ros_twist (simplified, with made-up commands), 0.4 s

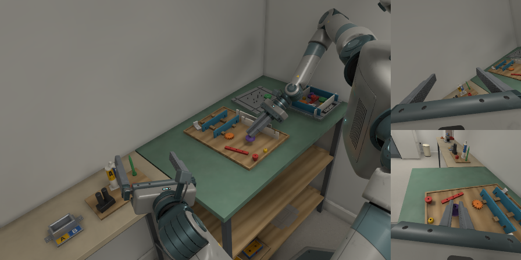R 422 -352 77, 68 45 -58, 55 -83 0, 17. L 651 225 413, 57 -82 -7, -79 -53 -30, 128. Base. Camera 375 741 901, 21 -78 -59, -98 -20 -9

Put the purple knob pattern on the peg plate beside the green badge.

right_twist: {linear: {x: -0.016, y: -0.226, z: 0.024}, angular: {x: -0.01, y: -0.01, z: -0.39}}
right_gripper: {position: 0.011}
left_twist: {linear: {x: -0.001, y: 0.000, z: 0.000}, angular: {x: 0.00, y: 0.00, z: 0.00}}
left_gripper: {position: 0.128}
cmd_vel: {linear: {x: 0.000, y: 0.000}, angular: {z: 0.000}}
